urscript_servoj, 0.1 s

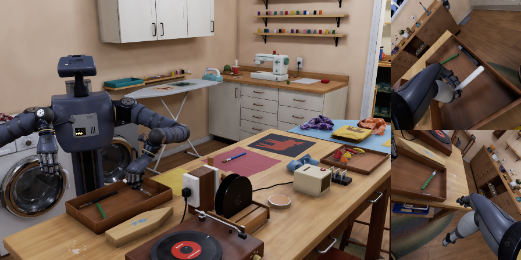R joints 80 45 -60 126 60 -103 69, 485 -153 152, 0 0 -100, 100 0 0, 96, tips 15 -12 123, 21 106 124, 4 106 125, -13 107 122, -28 104 102. L joints 68 43 -58 90 92 -73 -30, 570 154 56, 0 0 -100, -33 94 0, 10, tips 15 -34 125, 21 -59 126, 4 -58 125, -13 -53 121, -27 -55 110. Torso joints 618. Base. Camera 1966 -92 734, -90 33 -30, 35 94 -2
servoj([1.3933, 0.7830, -1.0463, 2.1946, 1.0515, -1.7899, 1.2011]) # right
rq_move(0) # right
set_thumb([0.015, -0.012, 0.123]) # right
set_index([0.021, 0.106, 0.124]) # right
set_middle([0.004, 0.106, 0.125]) # right
set_ring([-0.013, 0.107, 0.122]) # right
set_little([-0.028, 0.104, 0.102]) # right
servoj([1.1841, 0.7517, -1.0160, 1.5750, 1.6039, -1.2813, -0.5273]) # left
rq_move(229) # left
set_thumb([0.015, -0.034, 0.125]) # left
set_index([0.021, -0.059, 0.126]) # left
set_middle([0.004, -0.058, 0.125]) # left
set_ring([-0.013, -0.053, 0.121]) # left
set_little([-0.027, -0.055, 0.110]) # left
set_torso([0.618])
set_base([0.000, 0.000, 0.0000])

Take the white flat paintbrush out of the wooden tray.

servoj([1.3939, 0.7819, -1.0465, 2.1960, 1.0513, -1.7915, 1.2028]) # right
servoj([1.2382, 0.8030, -0.9948, 1.6048, 1.6404, -1.3277, -0.4786]) # left
rq_move(255) # left
set_thumb([0.016, -0.047, 0.121]) # left
set_index([0.020, -0.051, 0.123]) # left
set_middle([0.004, -0.057, 0.124]) # left
set_ring([-0.012, -0.053, 0.121]) # left
